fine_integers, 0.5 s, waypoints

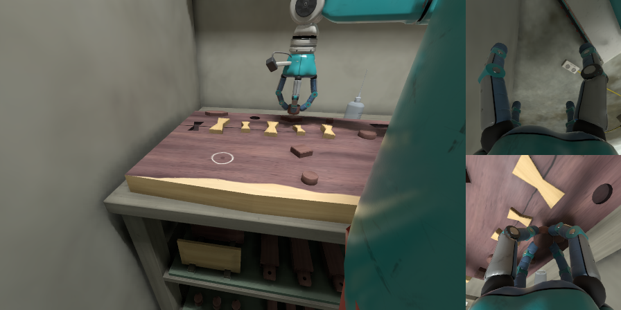R 316 -577 896, -1 -1 -100, 34 -94 0, 26, tips 0 -19 123, 20 0 123, 0 21 123, -20 0 123. L 44 374 378, 0 0 -100, 0 -100 0, 126, tips 0 73 123, 73 0 123, 0 -73 123, -73 0 123. Base. Head -52 30. Camera 132 -71 1040, 53 -68 -50, -79 -61 0
31553,-57654,89605,30885,5451,-214,2636,0,-1900,12316,1955,0,12255,0,2076,12298,-2045,0,12309,4407,37435,37836,31402,-40,-8,12610,0,7271,12313,7279,0,12309,0,-7278,12309,-7278,0,12309,0,0,0,-9087,5270

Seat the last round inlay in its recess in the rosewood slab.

42314,-56925,89115,30874,5415,-132,1181,0,-912,11901,821,0,11771,0,744,11715,-708,0,11717,4409,37464,37838,31407,-38,7,12610,0,7274,12311,7281,0,12307,0,-7280,12308,-7280,0,12308,9,-6,-1,-9082,5273
